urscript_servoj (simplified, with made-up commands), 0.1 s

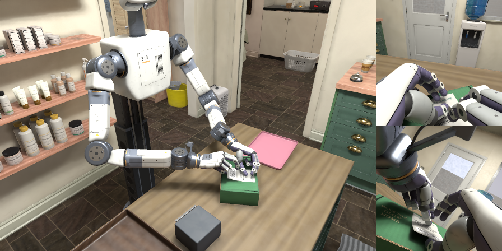R joints 19 29 -49 93 -58 -11 97, 587 -36 101, 60 44 -67, 60 31 74, 41, tips 16 17 124, 24 72 125, 6 72 125, -10 40 65, -21 40 59. L joints 27 14 -51 84 -23 -46 108, 647 4 87, 50 -51 -70, -84 -48 -25, 11, tips 15 -34 124, 24 -60 125, 6 -59 125, -10 -40 66, -21 -39 60. Torso joints 824. Base. Camera 1027 -797 820, -57 65 -50, 76 64 -4
right: servoj([0.3266, 0.5043, -0.8591, 1.6207, -1.0150, -0.1946, 1.6870])
right: rq_move(147)
right: set_thumb([0.016, 0.017, 0.124])
right: set_index([0.024, 0.072, 0.125])
right: set_middle([0.006, 0.072, 0.125])
right: set_ring([-0.010, 0.040, 0.065])
right: set_little([-0.021, 0.040, 0.059])
left: servoj([0.4760, 0.2402, -0.8895, 1.4664, -0.4067, -0.8013, 1.8850])
left: rq_move(227)
left: set_thumb([0.015, -0.034, 0.124])
left: set_index([0.024, -0.060, 0.125])
left: set_middle([0.006, -0.059, 0.125])
left: set_ring([-0.010, -0.040, 0.066])
left: set_little([-0.021, -0.039, 0.060])
set_torso([0.824])
set_base([0.000, 0.000, 0.0000])

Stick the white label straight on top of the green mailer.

right: servoj([0.3077, 0.5215, -0.8529, 1.6407, -1.0278, -0.1953, 1.7000])
right: rq_move(145)
right: set_thumb([0.014, 0.017, 0.125])
right: set_index([0.024, 0.073, 0.125])
right: set_middle([0.006, 0.071, 0.125])
right: set_ring([-0.010, 0.040, 0.066])
right: set_little([-0.022, 0.040, 0.058])
left: servoj([0.4763, 0.2386, -0.8904, 1.4495, -0.4013, -0.7990, 1.8850])
left: rq_move(211)
left: set_thumb([0.012, -0.030, 0.125])
left: set_middle([0.005, -0.063, 0.127])
left: set_ring([-0.010, -0.040, 0.065])
set_torso([0.823])
set_base([0.000, 0.000, 0.0002])
